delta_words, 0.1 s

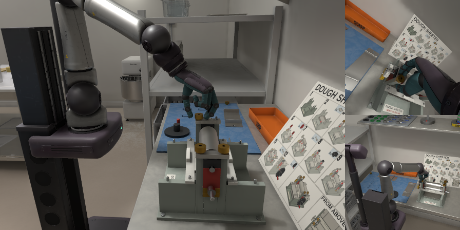R 70 252 700, 0 100 0, 99 0 -15, 31, tips 15 24 124, 24 70 126, 6 70 125, -10 40 66, -21 39 60. Base. Camera 439, -1 34 94, 100 2 0

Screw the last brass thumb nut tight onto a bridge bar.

R up 5 away 1 tipaway 0 open 1t500499500i500501500m500501500r500500500l500500500 B500500500
